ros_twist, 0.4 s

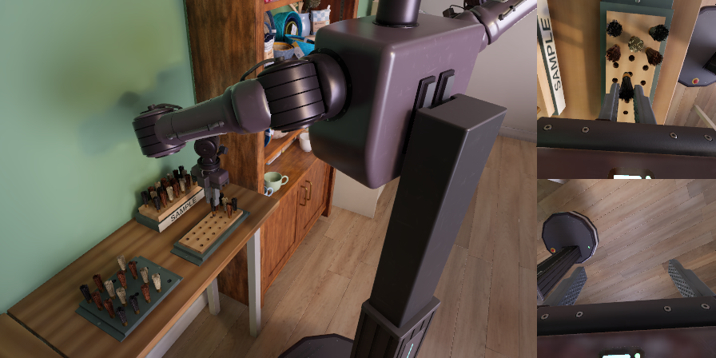R 192 -591 490, 0 0 -100, 0 -100 0, 110. L 495 170 117, 0 1 -100, -92 -39 0, 18. Base. Camera -357 597 839, 65 -51 -56, -61 -79 1

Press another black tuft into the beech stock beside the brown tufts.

right_twist: {linear: {x: 0.000, y: 0.001, z: 0.000}, angular: {x: 0.00, y: 0.00, z: 0.00}}
right_gripper: {position: 0.110}
left_twist: {linear: {x: 0.006, y: -0.055, z: -0.028}, angular: {x: 0.00, y: 0.00, z: 0.00}}
left_gripper: {position: 0.000}
cmd_vel: {linear: {x: 0.000, y: 0.000}, angular: {z: 0.000}}
